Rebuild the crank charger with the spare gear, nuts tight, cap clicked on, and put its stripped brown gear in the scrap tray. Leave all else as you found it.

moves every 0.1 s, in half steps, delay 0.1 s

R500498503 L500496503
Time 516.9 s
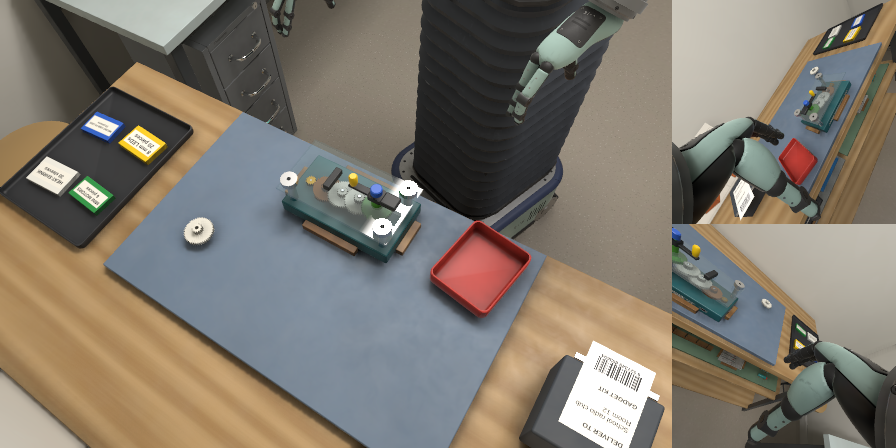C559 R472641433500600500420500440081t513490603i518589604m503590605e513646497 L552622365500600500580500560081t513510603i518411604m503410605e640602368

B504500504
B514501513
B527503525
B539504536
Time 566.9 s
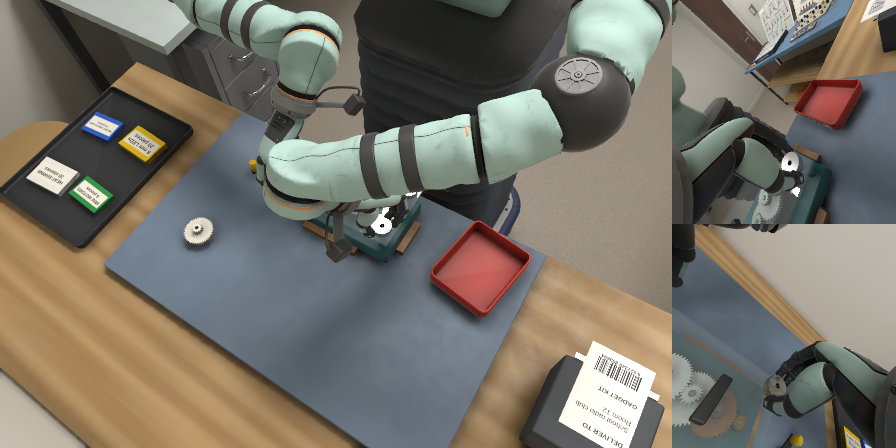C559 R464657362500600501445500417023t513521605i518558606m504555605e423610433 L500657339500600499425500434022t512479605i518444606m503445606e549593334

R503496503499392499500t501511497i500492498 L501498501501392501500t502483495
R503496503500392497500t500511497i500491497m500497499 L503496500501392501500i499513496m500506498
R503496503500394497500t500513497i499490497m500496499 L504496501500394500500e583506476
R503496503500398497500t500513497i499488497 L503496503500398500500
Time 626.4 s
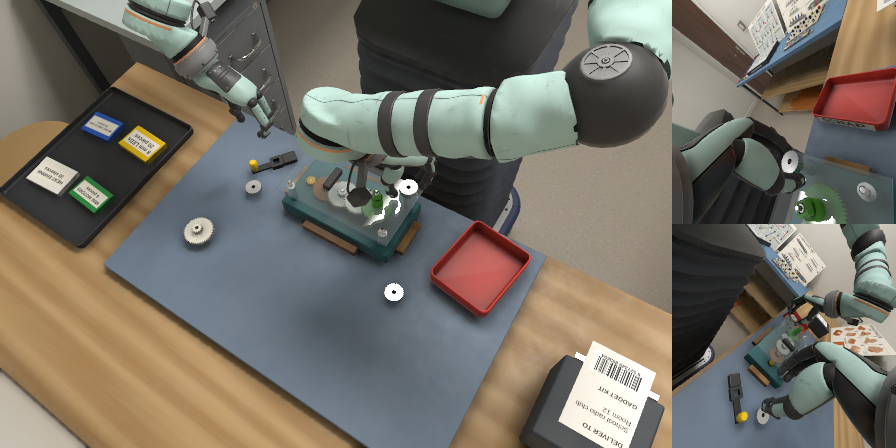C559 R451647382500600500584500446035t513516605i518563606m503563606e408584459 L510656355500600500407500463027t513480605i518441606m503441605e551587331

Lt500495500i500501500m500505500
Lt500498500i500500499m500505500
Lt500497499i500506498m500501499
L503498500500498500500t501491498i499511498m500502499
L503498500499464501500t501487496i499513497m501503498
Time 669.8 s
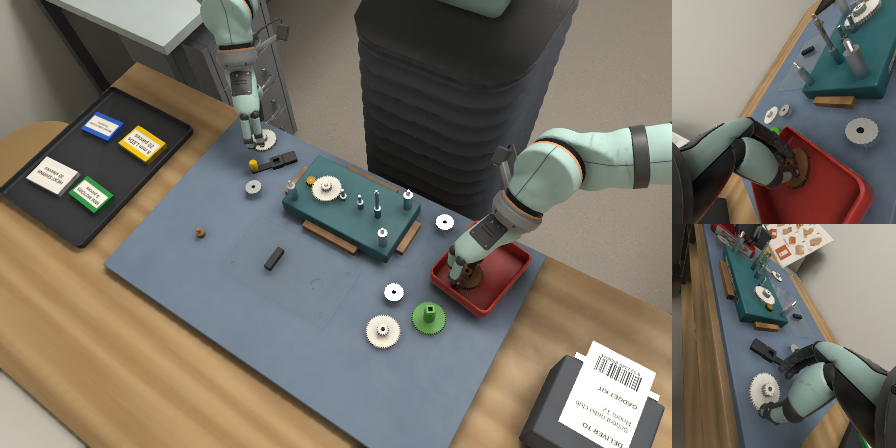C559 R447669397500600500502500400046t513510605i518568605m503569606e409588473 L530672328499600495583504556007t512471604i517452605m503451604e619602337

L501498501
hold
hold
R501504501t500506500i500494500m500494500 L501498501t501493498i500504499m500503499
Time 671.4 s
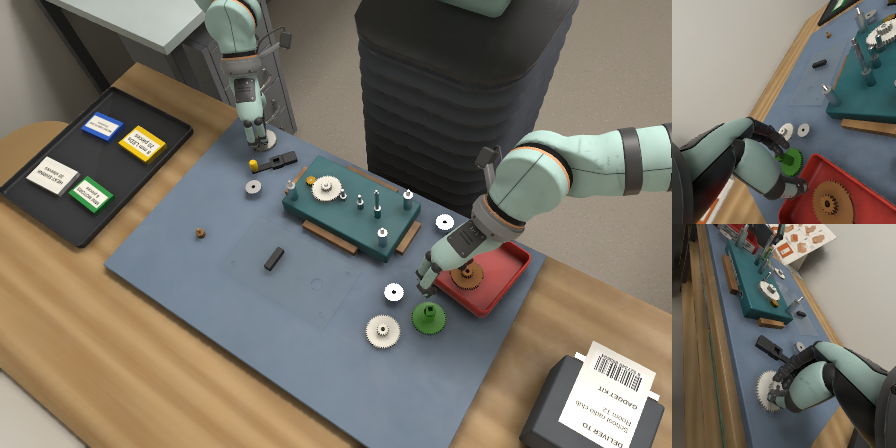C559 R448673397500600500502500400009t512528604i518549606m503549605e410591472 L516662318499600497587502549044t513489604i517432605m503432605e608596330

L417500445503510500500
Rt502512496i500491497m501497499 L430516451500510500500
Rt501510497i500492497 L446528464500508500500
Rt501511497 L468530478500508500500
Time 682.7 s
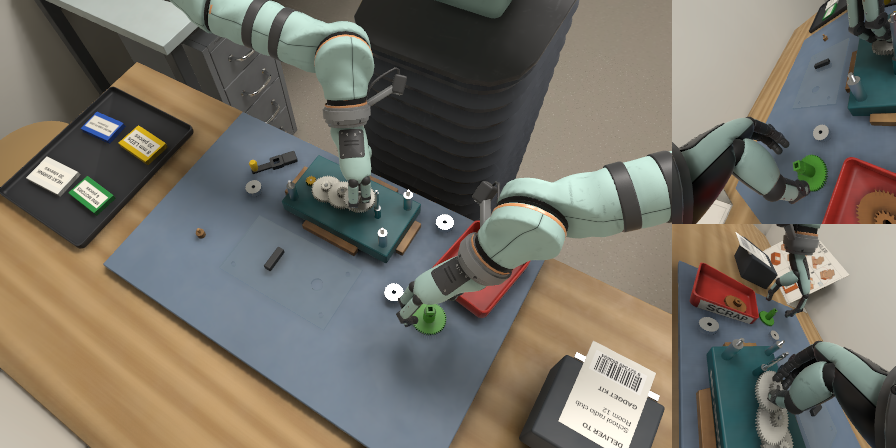C559 R492661355498600497502497400008t513528604i518548605m503549605e429604419 L515663311500600500592500538049t513492604i518431605m503430605e605593329

R500506503
hold
R500498503
hold
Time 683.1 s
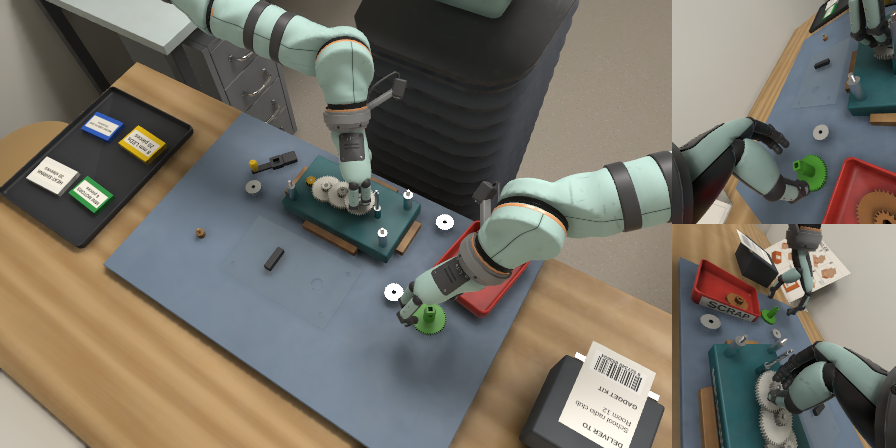C559 R492662355498600497502497400008t513528604i518548605m503549605e429605419 L515663311500600500592500538049t513492604i518431605m503430605e605593329

hold
Rt501505499i499496499m500499500 L500506503t500493501i499506501m500505501
Rt500499500i500499500m500499500 L499516501t500488501i499511501m500511501
Ri500501500m500501500 L499522501t500487500i500512500m500512500
Rt500498500i500501500m500502500 L499522504t500489500i500513500m500513500
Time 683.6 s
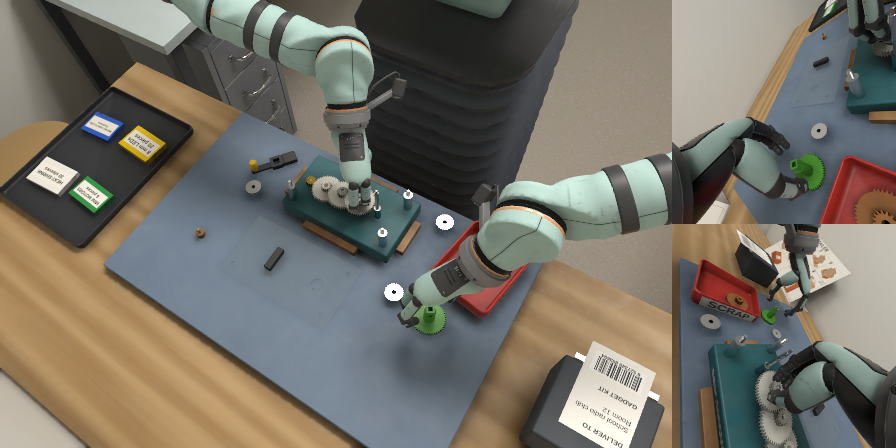C559 R492662355498600497502497400010t512526604i518549605m503549605e429605419 L515667311500600500592500538031t513482605i518440606m503439606e605596329

Rt500498500i500502500m500503500 L499518504t500489500i500513500m500513500
R500496503t500497500i500503500m500504500 L500514503t500490500i500506500m500510500e493506499
R500484503t500490500i500510500m500510500 L500506503t500497500i500506500
R497474500500498500500t501487500i500514500m500514500 L500500503i500504499m500501499
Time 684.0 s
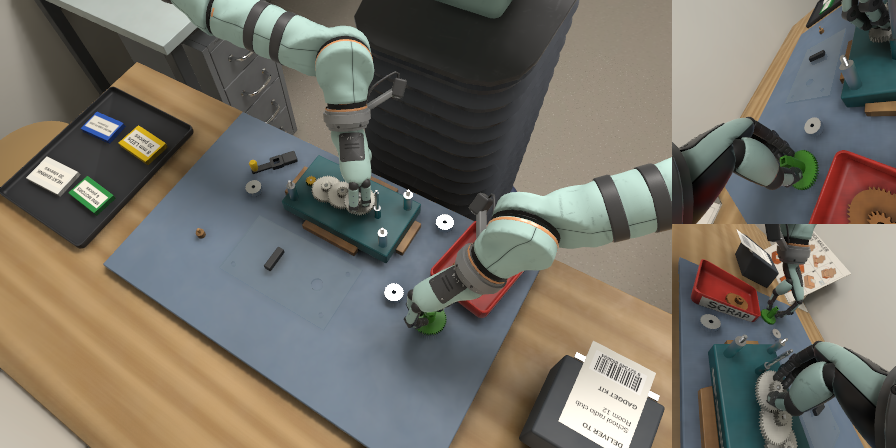C559 R492662355498600497502497400016t512524604i518552605m503552605e429604419 L515670311500600500592500538012t513474605i518449606m503450606e604597329

R487476496500486500500t501490500 Lt500494498i500507498m500502499
R476486491500472500500i499507500 Lt501488496i499509497m500503498
R463496481501466499500 Lt501487496
R450504475501464499500m501501500e476454511 Lt501490497i499506498
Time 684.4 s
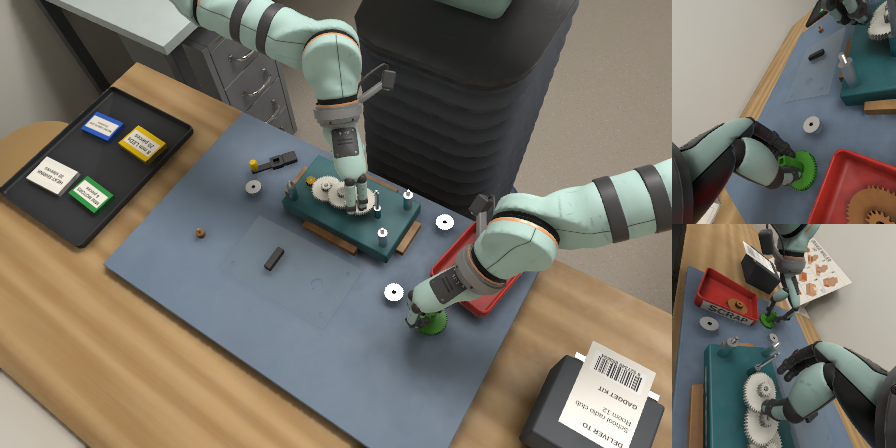C559 R488658353498600497517498401039t513513604i518565605m503565605e425598421 L515670311500600500592500538010t513473604i518451606m503451605e604598329

R444508472501462499500e482452505 Lt501491497
R444510472501462499500 Li500507497
R447512472501464499500
R447514472500464500500
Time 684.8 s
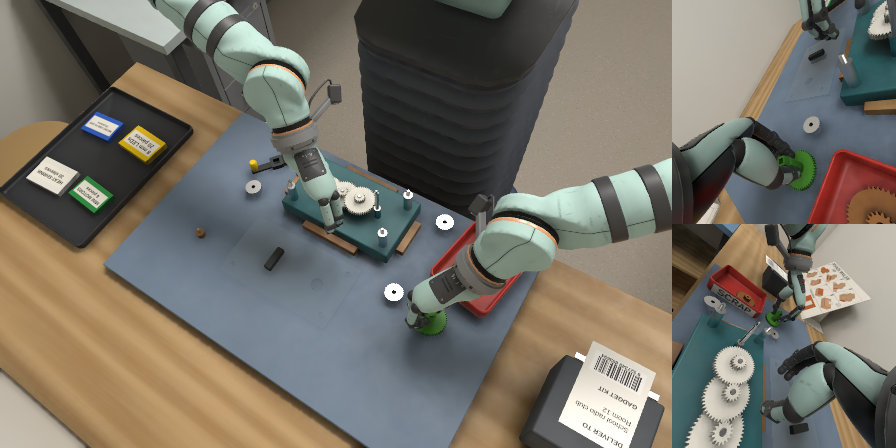C559 R476661347499600499544499410040t513513604i517565605m504566605e422588420 L515670311500600500592500538010t513473604i518451605m503451605e604598329

R445514471500464500500
R447514469500464500500
R450516472500462500500
R453518478500462500500
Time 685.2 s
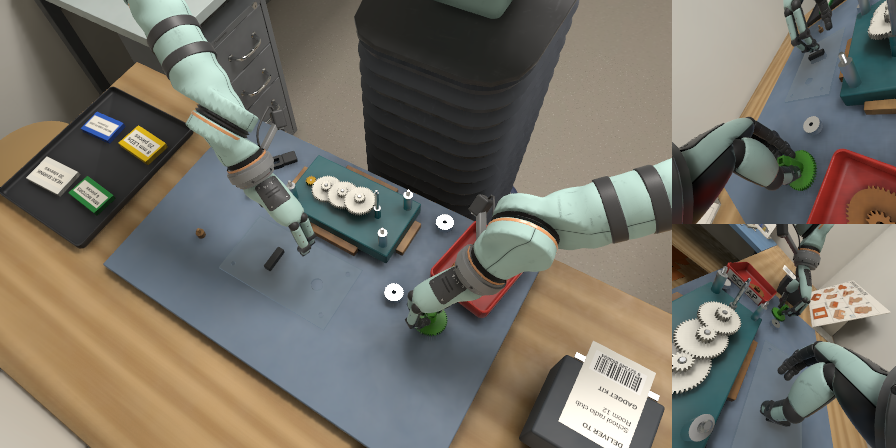C559 R463666339500600500570500428040t513513604i517565605m504566605e425593418 L515670311500600500592500538010t513473604i518452605m503451605e604598329

R466516484500462500500
R478512491500464500500
R490506496500478503500
hold
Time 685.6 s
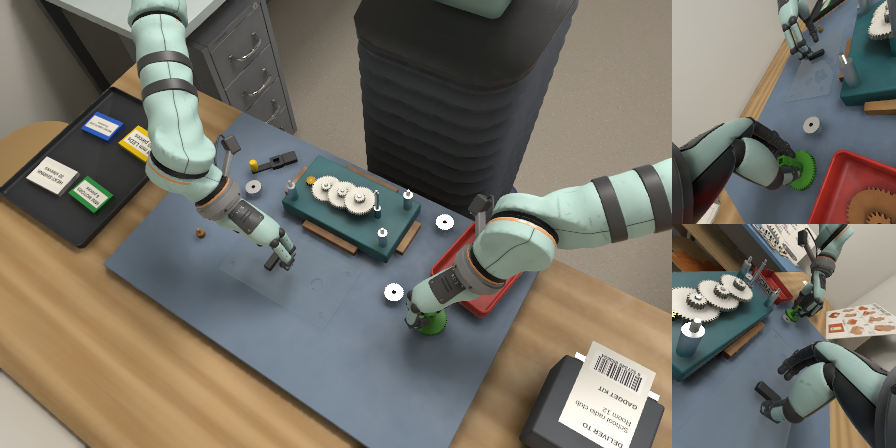C559 R457669336500600500585500447040t513513604i517565605m504566605e431601415 L515671311500600500592500538010t513473604i518452605m503451605e604598329

hold
hold
R500504503t500503501i500497500m500497500 L499482504500504500500
R502514504t500505501i500495500m500495500 L497464509500510500500
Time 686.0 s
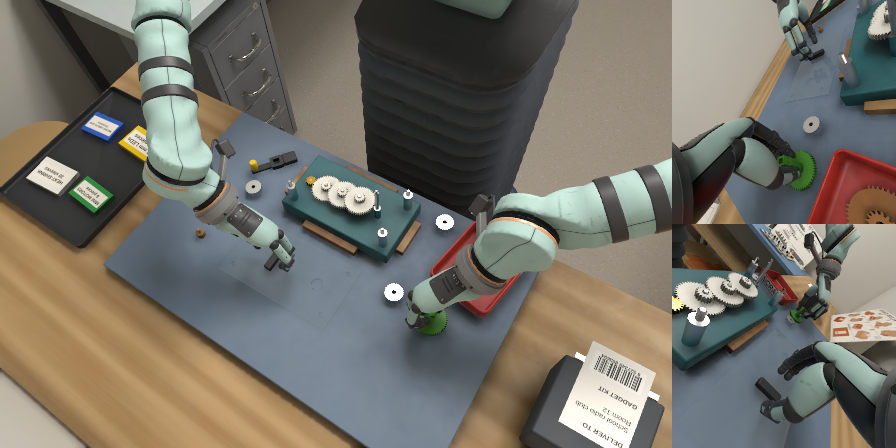C559 R457670336500600500585500447040t513513604i517565605m504565605e431601414 L515669311500600500593500537010t513473604i518452605m503451605e604596329

R502514504t500505500i500495500m500495500 L491446524500516500500
R500510503t500505500i500495500m500495500 L482434543500520500500
R500506503t500505500i500495500m500495500 L477432560500522500500
Ri500495500m500495500 L471436572500524500500t501489497i499507498
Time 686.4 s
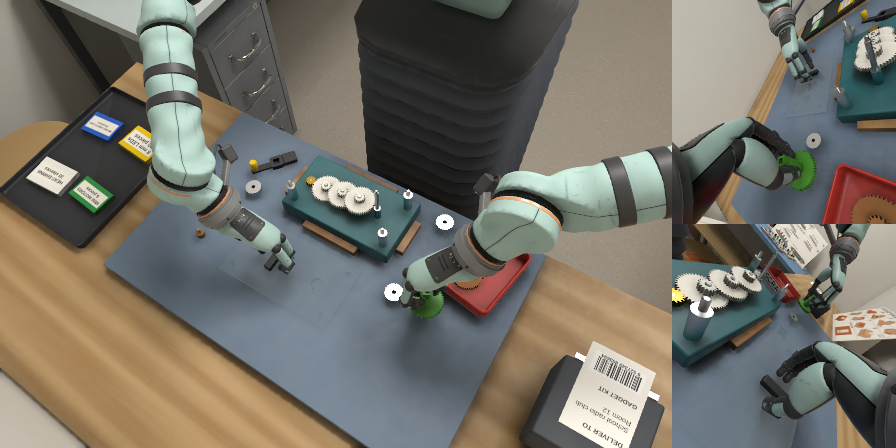C559 R457673336500600500585500447029t513518605i517559605m504560605e433603414 L512658317499600500597501526010t513473604i518452605m503451605e604589327

Rt499505500i500495500m500495500 L469442577501524499500t502487496i499508497m501503499
R500500503t499505500i500495500m500495500 L467450582501524499500i499509497
Rt500505500i500495500m500495500 L465456585500524500500m501504499
Rt500505500i500494500m500495500 L465464585500524500500t501488496
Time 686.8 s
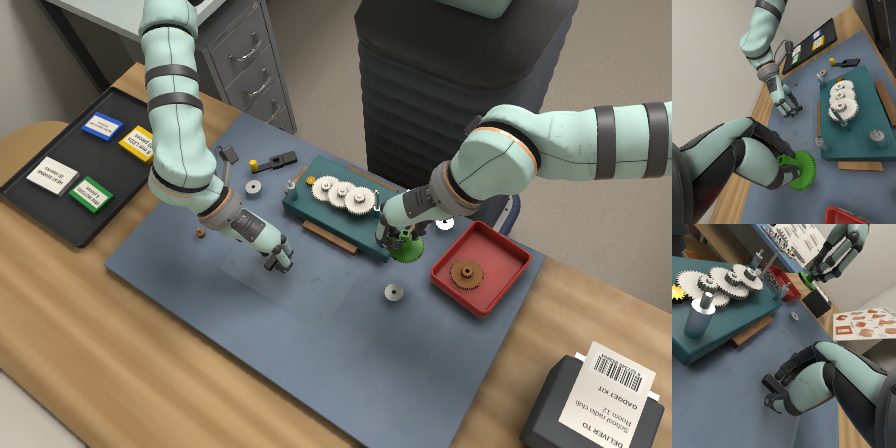C559 R457673336500600500585500447016t513524605i517553606m504553606e433603414 L504646337500600499600500505009t513472604i518452605m504450605e598585325

Rt500506500i500494500m500494500 L470476576501524499500
Rt500506500i500494500m500494500 L475486562503522500500
Ri500500499m500494500 L483500542501522501500t501490497i499508497m500504498
Rt500506498i500496498m500498499 L491510524500522500500t501492498i499506498m500503499
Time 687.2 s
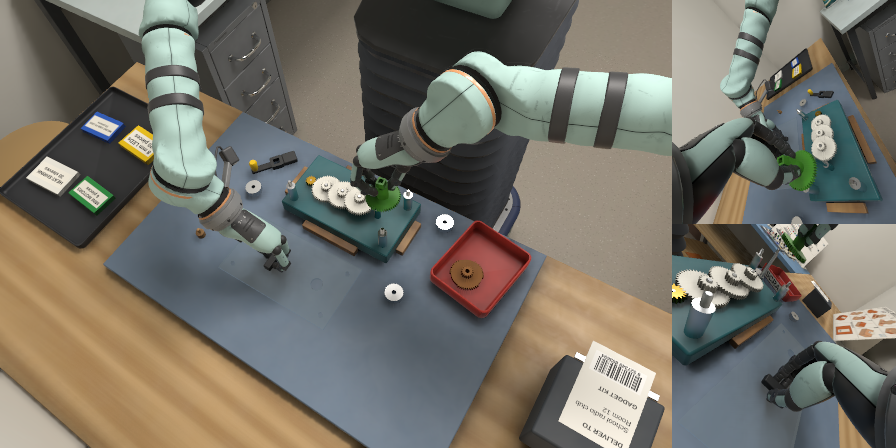C559 R457673336500600500585500447009t513527605i518549606m504549606e433603414 L499643349500600500599500490009t513472604i518452605m504450606e590585324

Rt501511496i500493497m500498498 L496508513500514500500
Rt501516494i500490497m500496497
Rt501515495
Ri499490497m500494498
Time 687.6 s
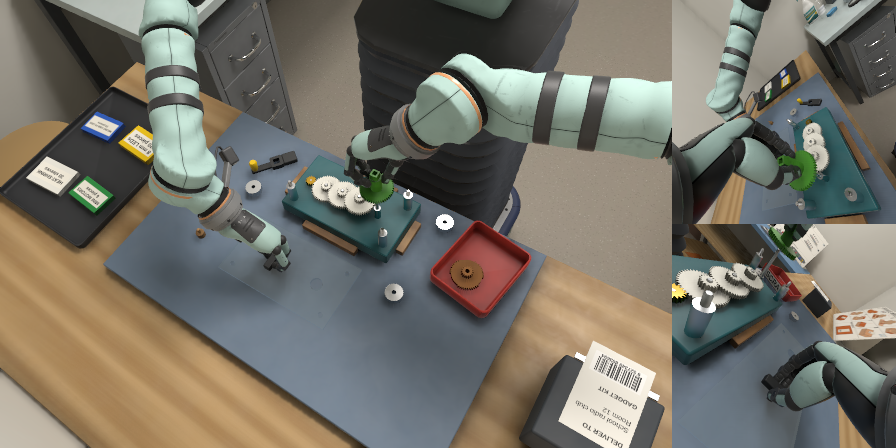C559 R457673336500600500585500447007t513529605i518548606m504549606e433603414 L498644351500600500598500482010t513473604i518451606m503450606e589586324

hold
Ri499490496
R502498504
L501498501
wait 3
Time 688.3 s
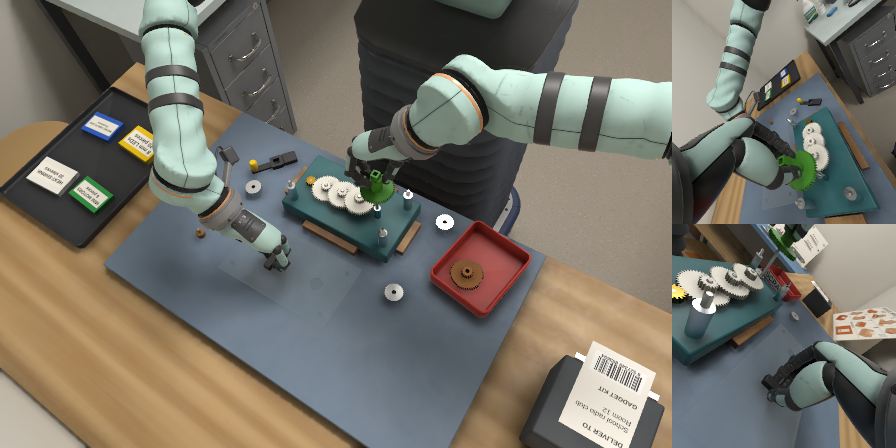C559 R457673336500600500585500447007t513528605i518548605m504548606e433603414 L498645351500600500598500482010t513473604i518451606m503450606e589586324

L502498504499502504500
L502500507497504509500
L502504507
L500508503499502501500
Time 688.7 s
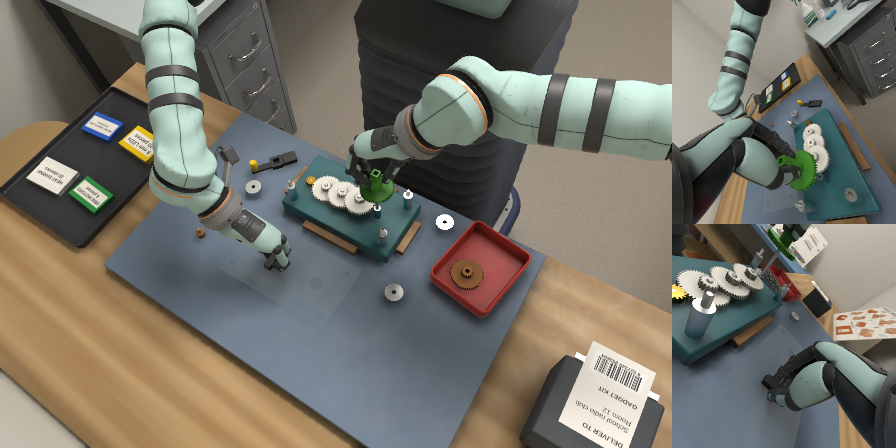C559 R457673336499600500585500447007t513528605i518548605m504548606e433603414 L498645352496600499598504480010t513473604i518451606m503450606e591588325

L499508501
L500508503
L500508503
L500506503
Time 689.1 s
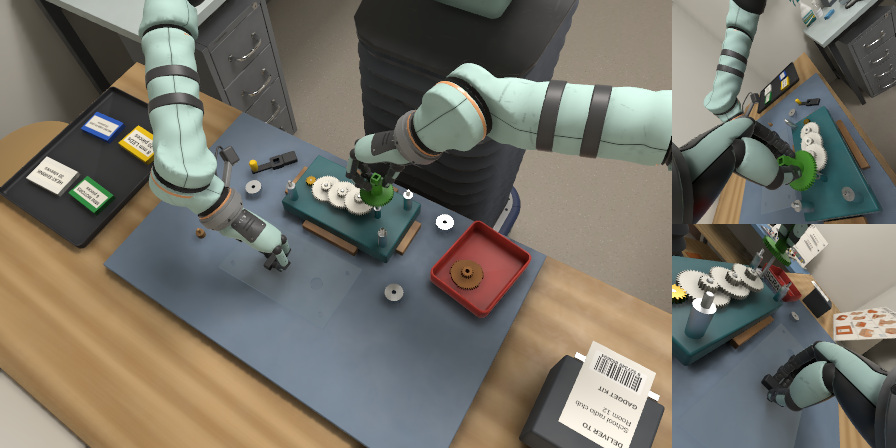C559 R457673336500600500585500447007t513528605i518548605m504548606e433603414 L498648352496600499598504479010t513473604i518451606m503450606e591590325

L500506503
L500508503
L501508501
L501508501
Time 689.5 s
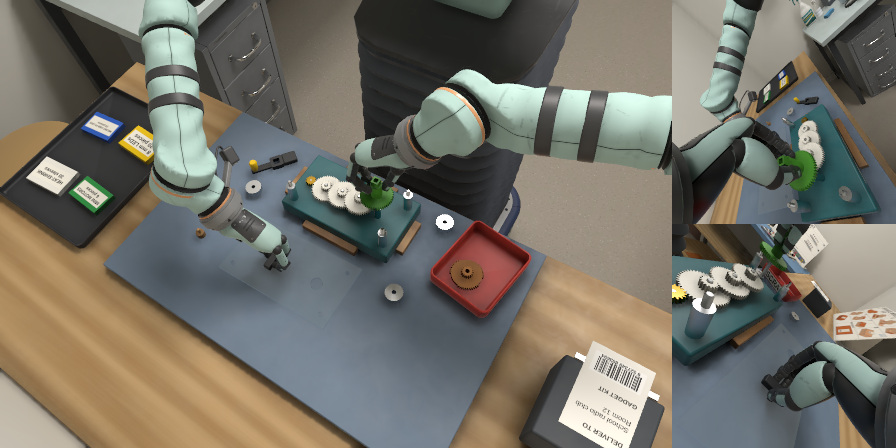C559 R457673336500600500585500447007t513528605i518548605m504548606e433603414 L498650352496600499598504479010t513473604i518451606m503450606e591591325

Rt502515495m500495497 L500508503
L500508503
L500508503
L501508501
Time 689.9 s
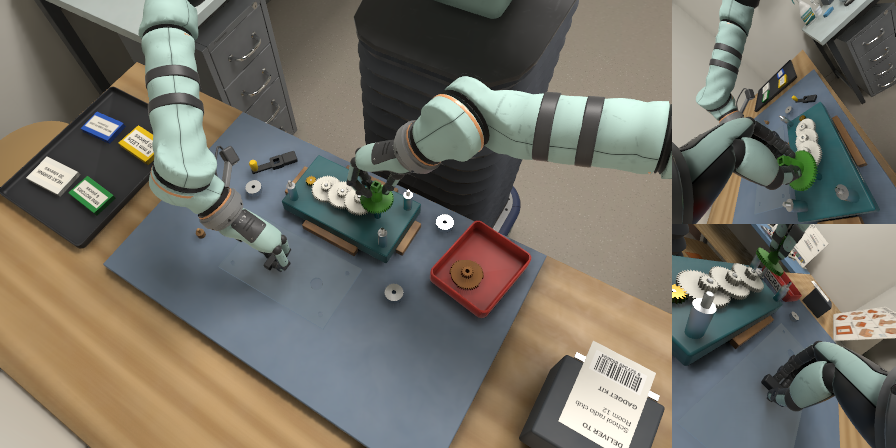C559 R457673336499600500585500447007t513528605i518548605m503548605e433603414 L498653352496600499598504479010t513473604i518451606m503450606e590593325

L501506501
L500506503
L500508503
L500508503
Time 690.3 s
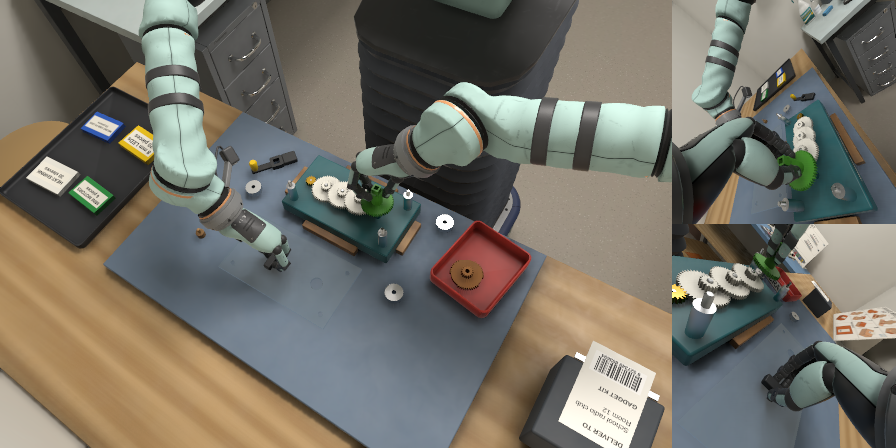C559 R457673336499600500585501447007t513528605i518548605m503548605e433603414 L498655352496600499598503479010t513473604i518451606m503450606e590594326

L500508503
L500508503
L500506503
L501506501
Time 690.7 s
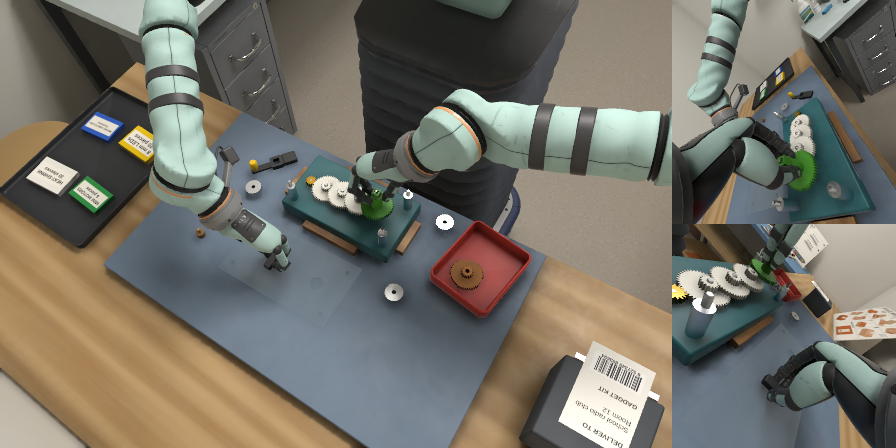C559 R457673336499600500585501447007t513528605i518548605m503548605e433603414 L498657352496600499598504479010t513473604i518451606m503450606e590596326

hold
L500498503
hold
hold
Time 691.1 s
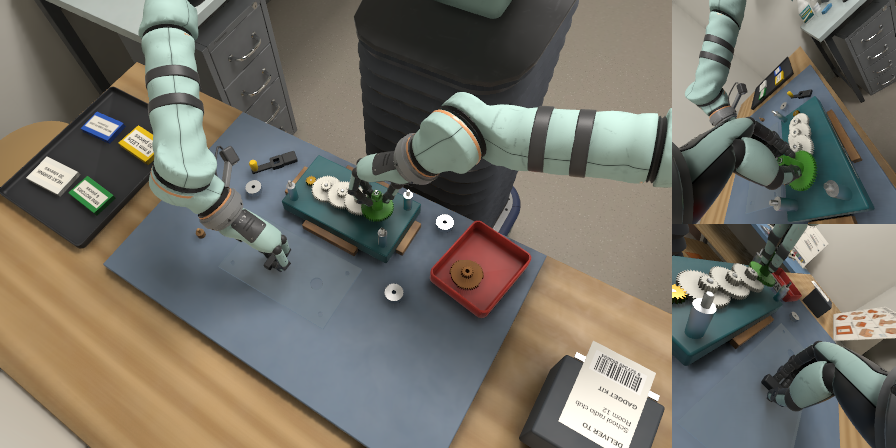C559 R457673336499600500585501447007t513528605i518548605m503548605e433603414 L498658352496600499598504479010t513473604i518451606m503450606e590596326

Lt500493498i500505498
Lt500498499i500502499m500501499
Rt502514495i499492497 Lt500501500i500499500m500499500
Lt500501500i500499500m500498500
Rt502513495m501496498 Lt500502500i500498500m500498500
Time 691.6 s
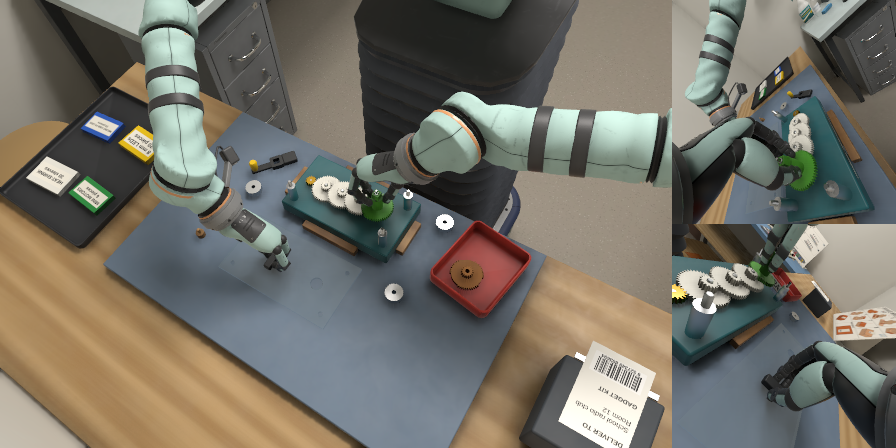C559 R457673336499600500585500447007t513528605i518548605m503548605e433603414 L498658352496600499598504479013t513475604i518450606m503449606e590596326

L501494501t500502500i500497500m500497500
L501482501t500506500i500492500m500493500
L500468503t500510500i500488500m500489500
L502460504t500515500i500484500m500485500
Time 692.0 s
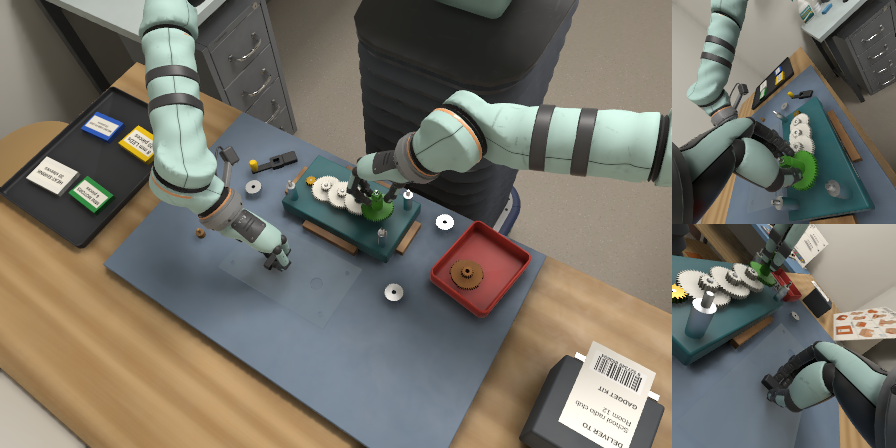C559 R457673336500600500585500447007t513528604i518548605m504548605e433603414 L498655351496600499598504479021t513478604i518445606m503445606e590594326

L501460501500498500500t500515500i500484500m500484500
L502476489500486500500t500510500m500489500
L503496470501474499500
L508518447501470499500
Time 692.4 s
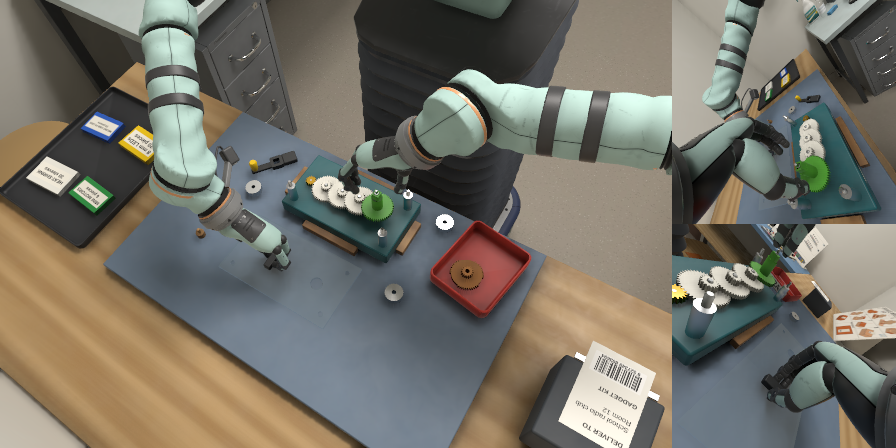C559 R457673336500600500585500447007t513528604i518548605m504548605e433603414 L499649349496600499599504487052t513493605i518428606m503428606e592591325

L512538429500468497500
L514550420500468497500
R501494501 L513554419501470499500
R502480504499500499500 L513552427500470500500
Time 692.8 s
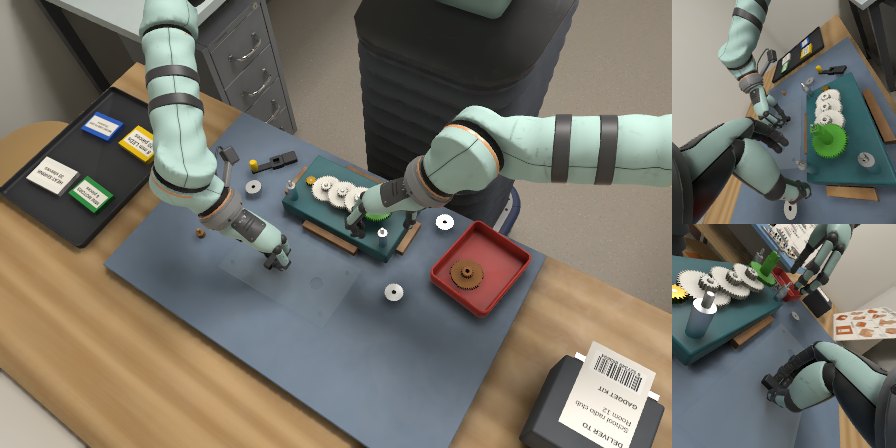C559 R457673336500600500585500447008t513528604i518548605m504548605e433603414 L501660331499600500599501514054t513494605i518427606m503427606e595596327

R502462504 L511544439499468499500
R503440508e479462505 L506534459499468499500
R509420514500500497500e471448511 L505524477499470499500
R519410523498502496500 L503510491499482499500
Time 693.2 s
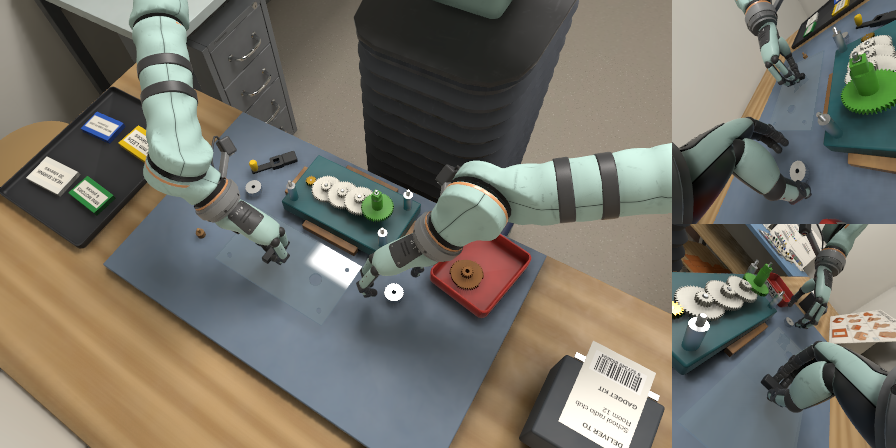C559 R458661337500600499585499447007t513528604i518548605m504549605e427595417 L503669320500600500593500537054t513494605i518427606m503427606e596603329

R531412534 L500500500
R541422547500500497500
R551438556
R560458564498500496500
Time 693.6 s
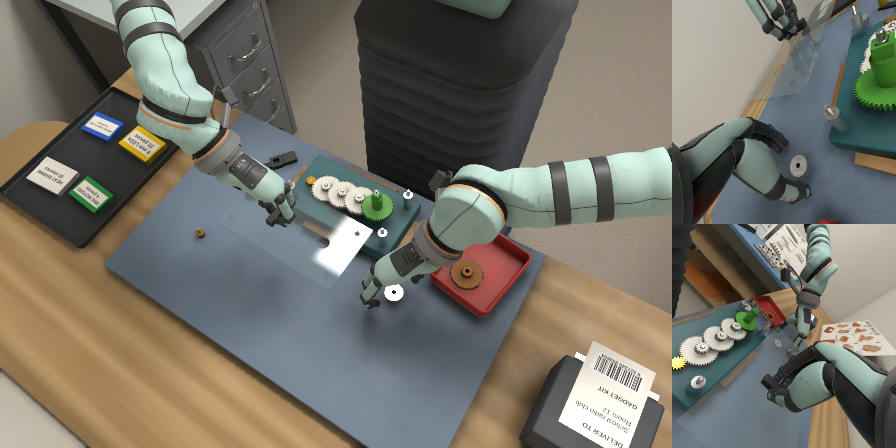C559 R467645347501600498584498446007t513528604i518548605m504549605e420583424 L503669320500600500592500539054t513494605i518427606m503427606e595603329

R562476569e484468523
R556492563501500496500
R547504552501500496500
R532512536498500496500
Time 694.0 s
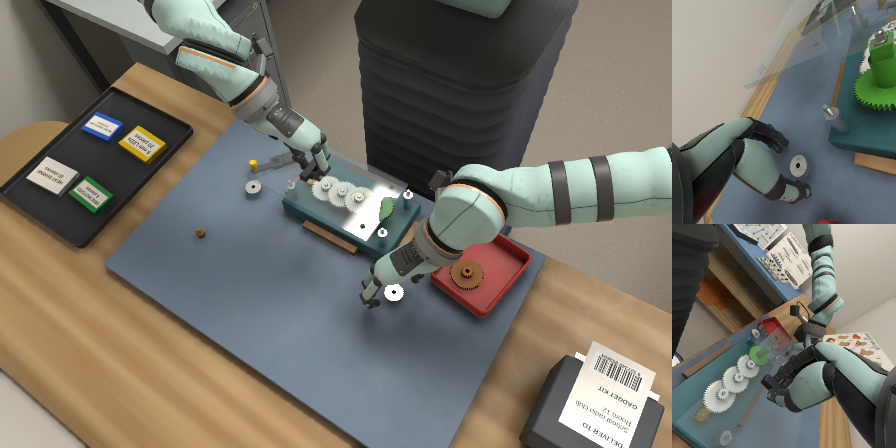C559 R478643359503600497584496446007t513528604i518548605m504549605e417578428 L503669320500600500592500539054t513494605i518427606m503427606e595603329

R519512521
R510506510
hold
hold
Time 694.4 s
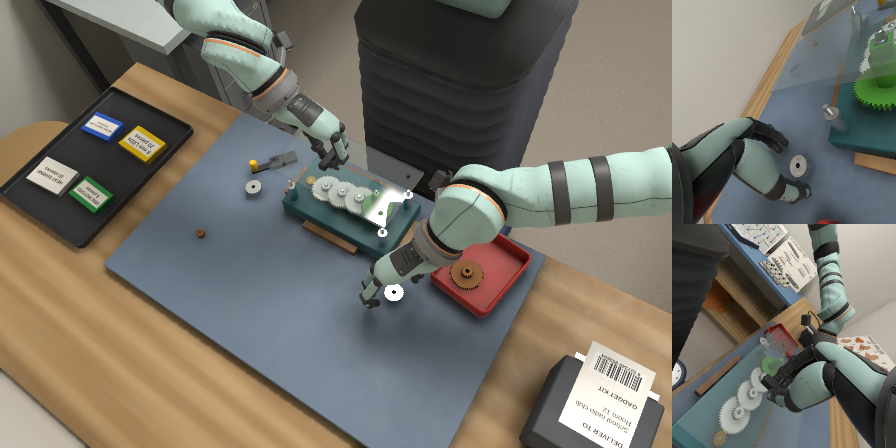C559 R482646362505600497584494446007t513528604i518548605m504549605e416580429 L503669320500600500592500539054t513494605i518427606m503427606e595603329

R500496503
hold
R501498501503500497500
R500500500504498496500
R500500500504498496500
